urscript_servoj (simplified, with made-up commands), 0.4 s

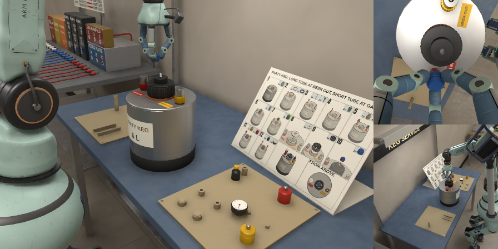R joints -13 -6 108 -2 68 -155, 356 81 323, 0 1 -100, -98 20 0, 20, tips 0 -18 146, 15 9 148, -17 8 147. Torso joints 222. Base. Camera -136 -755 556, 53 73 -43, 81 -59 1
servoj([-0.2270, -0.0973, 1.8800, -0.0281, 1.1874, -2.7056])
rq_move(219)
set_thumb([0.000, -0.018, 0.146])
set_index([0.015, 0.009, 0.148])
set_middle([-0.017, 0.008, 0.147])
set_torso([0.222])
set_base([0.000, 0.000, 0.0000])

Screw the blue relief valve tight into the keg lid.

servoj([-0.1462, -0.1149, 1.9193, -0.0242, 1.1648, -2.8090])
rq_move(245)
set_thumb([0.000, -0.013, 0.144])
set_index([0.006, 0.005, 0.144])
set_middle([-0.006, 0.003, 0.143])
